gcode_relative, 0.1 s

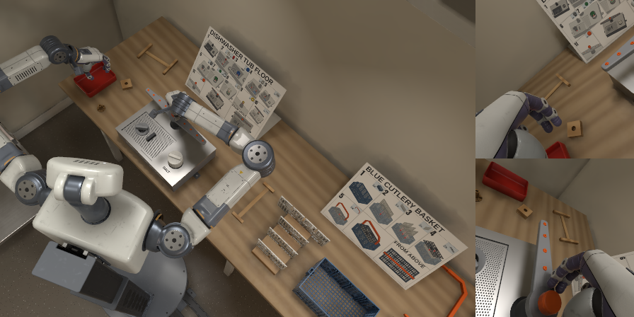R 552 6 171, 0 -1 -100, 75 66 -1, 38, tips 15 20 124, 23 73 125, 6 74 125, -10 41 66, -21 39 59. L 577 329 218, 0 0 -100, -88 47 0, 46, tips 15 -16 124, 24 -78 125, 6 -77 125, -10 -40 66, -21 -39 59. Base. Camera -139 -394 1478, 41 7 -91, 34 -94 8

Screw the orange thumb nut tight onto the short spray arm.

T1 G91 G1 X0.3 Y0.1 Z0.4 A0.1 B-0.4 C8.4 S38.6
T2 G91 G1 X0.0 Y0.0 Z0.0 A0.0 B0.0 C0.0 S46.1
